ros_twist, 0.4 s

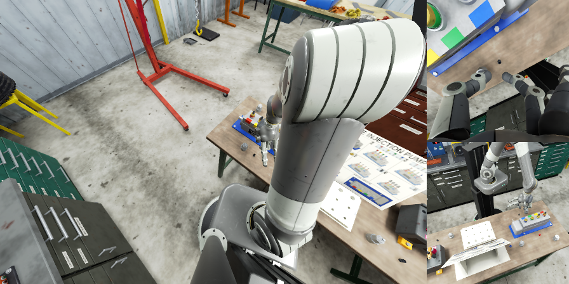R 440 69 134, -4 -3 -100, -83 -56 5, 21, tips 0 -25 175, 30 123 158, 0 19 177, -30 123 159. Base. Camera 2 180 820, 46 17 -87, 35 -94 0

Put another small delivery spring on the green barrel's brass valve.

twist: {linear: {x: -0.026, y: -0.001, z: -0.076}, angular: {x: 0.00, y: 0.00, z: 0.00}}
gripper: {position: 0.025}
thumb: {thumb_x: 0.000, thumb_y: 0.000, thumb_z: 0.000}
index: {index_x: 0.000, index_y: 0.000, index_z: 0.000}
middle: {middle_x: 0.000, middle_y: 0.000, middle_z: 0.000}
ring: {ring_x: 0.000, ring_y: 0.000, ring_z: 0.000}
cmd_vel: {linear: {x: 0.000, y: 0.000}, angular: {z: 0.000}}
